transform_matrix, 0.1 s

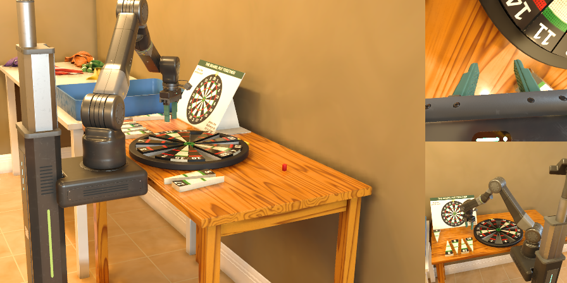R 485 401 76, 0 -1 -100, -79 -61 0, 54. Base. Camera -553 -1919 700, 45 85 -28, 88 -47 2
matrix: 0.608 -0.794 0.001 0.485 -0.794 -0.608 -0.007 0.401 0.006 0.003 -1.000 0.076; gripper: 0.054
base: 0.000 0.000 0.000

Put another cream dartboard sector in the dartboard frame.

matrix: 0.730 -0.683 0.004 0.496 -0.683 -0.730 0.000 0.435 0.003 -0.003 -1.000 0.076
